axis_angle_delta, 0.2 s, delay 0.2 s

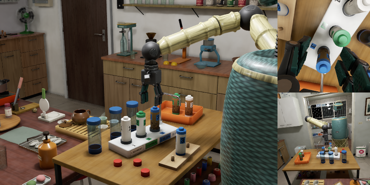R 697 -64 1108, -1 0 -100, 95 30 -1, 62. Base. Camera -454 936 1616, 74 -60 -29, -63 -78 -1

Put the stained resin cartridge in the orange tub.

position: 3.6 -5.4 -1.0; rotation: -0.84 -0.52 -0.15 0.5
base: 0.0 0.0 0.0
